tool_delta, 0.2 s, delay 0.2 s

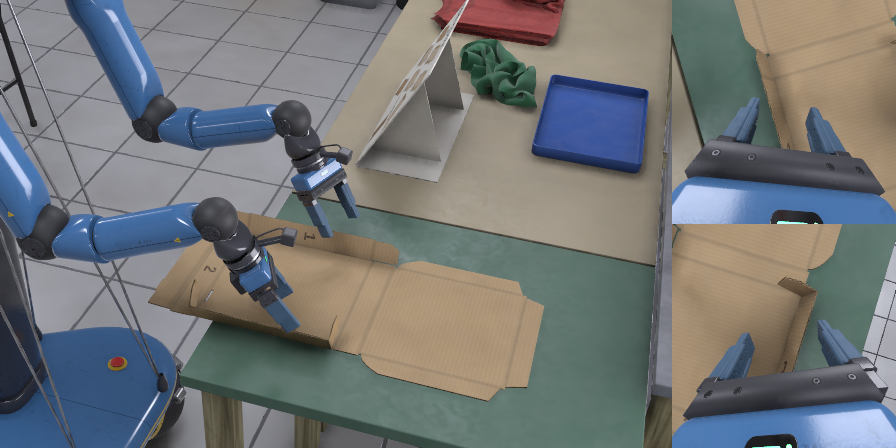R -57 1148 1271, 53 85 0, 16 -10 -98, 90. L 37 1136 1511, 43 86 -29, -68 9 -73, 66. Base. Camera 1999, 2 60 80, 100 -3 0

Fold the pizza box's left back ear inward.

R465486529499500499500 L538418537494490496500 B500500500
